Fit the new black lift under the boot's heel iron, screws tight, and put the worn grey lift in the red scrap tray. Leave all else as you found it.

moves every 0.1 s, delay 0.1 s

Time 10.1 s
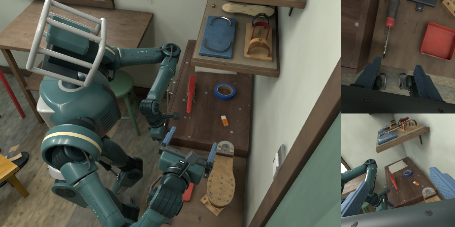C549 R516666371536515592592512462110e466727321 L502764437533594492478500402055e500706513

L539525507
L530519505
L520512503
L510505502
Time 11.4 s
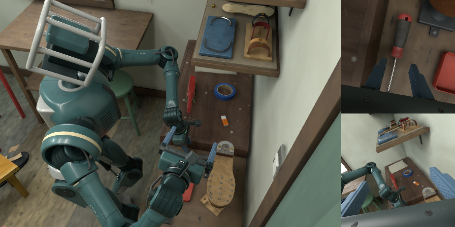C549 R516666371536515592592512462110e466727322 L523781440533594493480500402041e498713517

L509525500e500509493
L508520499
L506516499
L504511499
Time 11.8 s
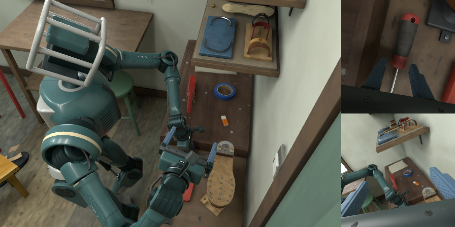C549 R516666371536515592592512462110e466727321 L527791441533594494482500402041e498717514

L503507499
hold
hold
hold
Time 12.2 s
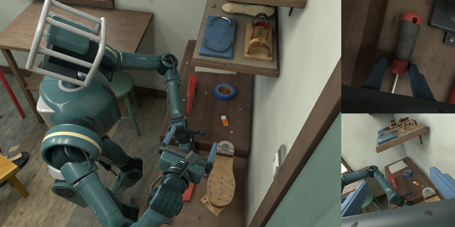C549 R516666371536515592592512462110e466727321 L528795440533594494482500402041e497719513

L500500500500500500460
hold
hold
hold
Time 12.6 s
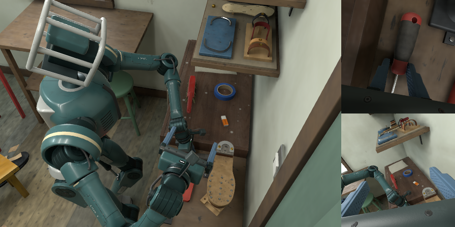C549 R516666371536515592592512462110e466727321 L528795440534594494482500402027e497719513

hold
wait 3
R500507505497498500460 L500496501
R500517511493494500460 L500492501
R500531519487489500460 L500483500
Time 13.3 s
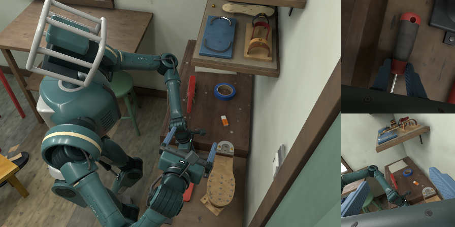C549 R516667372535517592592512462104e466727322 L528794440533594494482500402026e497719513

R500542525483486501460 L499476499499501500500
R500549529480483501466 L497467495497506499500
R500552530479481501500e512496509 L494462491493513498500
R500551530479480501500e509489502 L490457485488522496500
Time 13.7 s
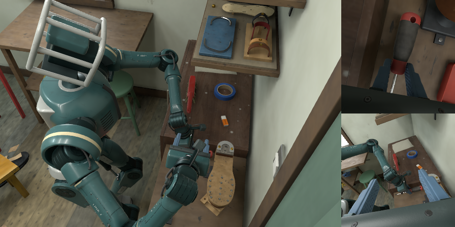C549 R516683382517538591598507479068e469727324 L527785440534594491479498402026e498714516

R499551529480480501500e508483498 L486456481484529494500
R499549526482481501500e512483503 L484454478481532492500
R500545523484482502500e515485508 L483454476480532489500
R500535518487486502500e513486507 L483453476479532486500
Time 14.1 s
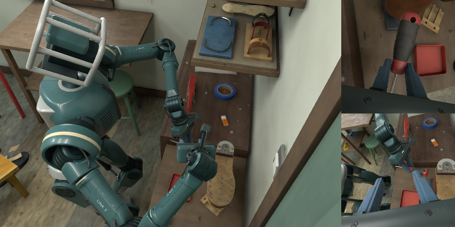C549 R517705394491563577600506506052e474722325 L522766432531586459443482420026e494707528

R500522512492491501500e509488504 L483454477479530484500
R500510506496495500500e504492501 L483454477478528482500
Re501497500 L485458479480524482500
L489468485484517486500
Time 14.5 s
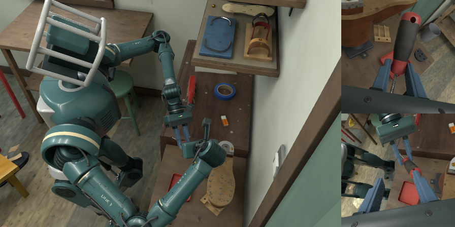C549 R517715400478572565597511521052e478717328 L515747422521561424411480459026e489704537

L493480490489511491500
R500500500 L497490495495505495500
hold
hold
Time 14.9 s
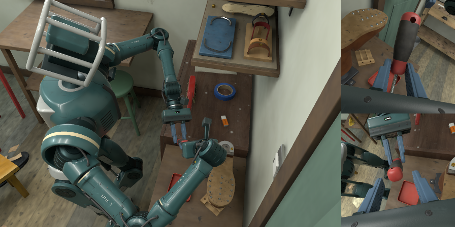C549 R517715400478573565597511521052e478717327 L511737417514545412403489479026e488703538

hold
R497503502501501499500
R494507504501502499500
R492513509501502499500
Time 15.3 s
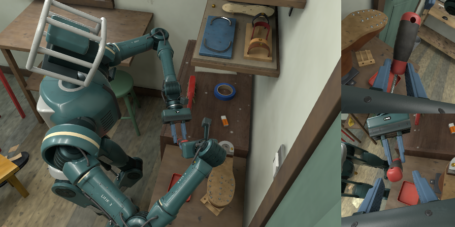C549 R517716400479572566597510520052e477717327 L511737417514545412403490479026e488703538

R492517515501501499500 L500500500499500500500
R492521519
R493521520501500500500
R494519518
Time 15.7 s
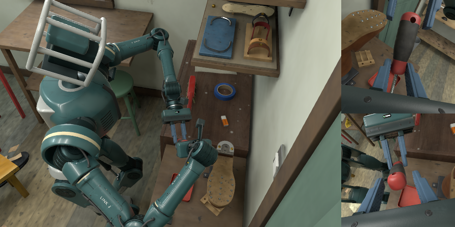C549 R514722406481572567598508518052e475722327 L511737417514544411403489479026e488703538

R495515514
R497510510
R498507506
hold
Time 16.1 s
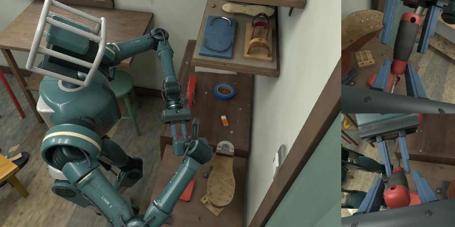C549 R512729412481571567598508519052e475725329 L511737417514544411403489479026e488703538

R500501501
hold
hold
R500500500500500500460
R500500500500500500460
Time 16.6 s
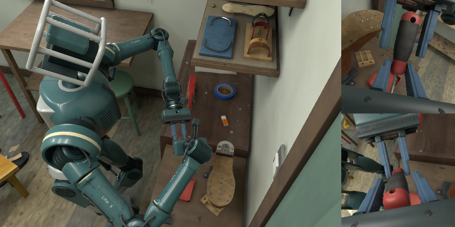C549 R512730413481571567598508518052e475726329 L511737417514544411403489479026e488703538

R500500500500500500460
R500500500500500500460
R500500500500500500465
hold
